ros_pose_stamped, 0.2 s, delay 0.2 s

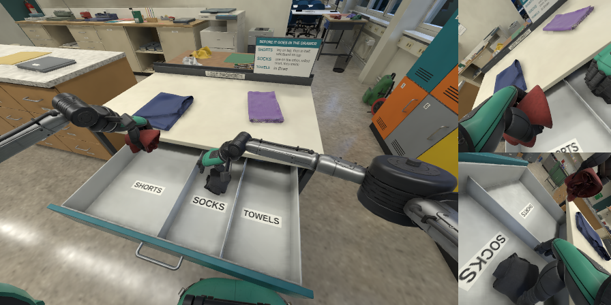R 525 112 728, 13 -3 -99, 18 98 -1, 96, tips 15 -10 123, 21 102 125, 4 104 126, -13 105 121, -28 101 104. L 532 340 866, 0 0 -100, -99 14 0, 19, tips 16 -28 124, 21 -63 125, 4 -62 125, -13 -57 122, -27 -59 109. Base. Head 6 36. Camera 172 9 1232, 68 8 -73, 10 -100 -2
right_pose: {position: {x: 0.5255, y: 0.1125, z: 0.7276}, orientation: {x: 0.089, y: 0.994, z: -0.011, w: 0.067}}
right_gripper: {position: 0.0960}
right_thumb: {thumb_x: 0.0147, thumb_y: -0.0101, thumb_z: 0.1233}
right_index: {index_x: 0.0207, index_y: 0.1021, index_z: 0.1254}
right_middle: {middle_x: 0.0037, middle_y: 0.1039, middle_z: 0.1255}
right_ring: {ring_x: -0.0126, ring_y: 0.1052, ring_z: 0.1214}
right_little: {little_x: -0.0277, little_y: 0.1015, little_z: 0.1039}
left_pose: {position: {x: 0.5321, y: 0.3399, z: 0.8661}, orientation: {x: 0.655, y: -0.756, z: 0.001, w: 0.001}}
left_gripper: {position: 0.0194}
left_thumb: {thumb_x: 0.0157, thumb_y: -0.0279, thumb_z: 0.1242}
left_index: {index_x: 0.0208, index_y: -0.0626, index_z: 0.1251}
left_middle: {middle_x: 0.0040, middle_y: -0.0620, middle_z: 0.1251}
left_ring: {ring_x: -0.0127, ring_y: -0.0573, ring_z: 0.1221}
left_little: {little_x: -0.0274, little_y: -0.0590, little_z: 0.1094}
base: {forward: 0.0000, left: 0.0000, turn_left: 0.000}
head: {pan: 0.099, tilt: 0.620}

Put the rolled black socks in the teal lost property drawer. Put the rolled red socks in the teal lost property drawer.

right_pose: {position: {x: 0.5243, y: 0.1106, z: 0.7628}, orientation: {x: 0.088, y: 0.994, z: -0.011, w: 0.064}}
right_thumb: {thumb_x: 0.0147, thumb_y: -0.0104, thumb_z: 0.1242}
right_index: {index_x: 0.0208, index_y: 0.1041, index_z: 0.1253}
right_middle: {middle_x: 0.0037, middle_y: 0.1041, middle_z: 0.1255}
right_ring: {ring_x: -0.0128, ring_y: 0.1045, ring_z: 0.1221}
right_little: {little_x: -0.0279, little_y: 0.1028, little_z: 0.1031}
left_pose: {position: {x: 0.5321, y: 0.3398, z: 0.8662}, orientation: {x: 0.655, y: -0.756, z: 0.001, w: 0.001}}
left_gripper: {position: 0.0179}
left_thumb: {thumb_x: 0.0154, thumb_y: -0.0286, thumb_z: 0.1239}
left_index: {index_x: 0.0207, index_y: -0.0608, index_z: 0.1245}
left_middle: {middle_x: 0.0040, middle_y: -0.0622, middle_z: 0.1245}
left_ring: {ring_x: -0.0126, ring_y: -0.0580, ring_z: 0.1216}
left_little: {little_x: -0.0271, little_y: -0.0596, little_z: 0.1093}
base: {forward: 0.0002, left: 0.0000, turn_left: 0.000}
head: {pan: 0.097, tilt: 0.621}
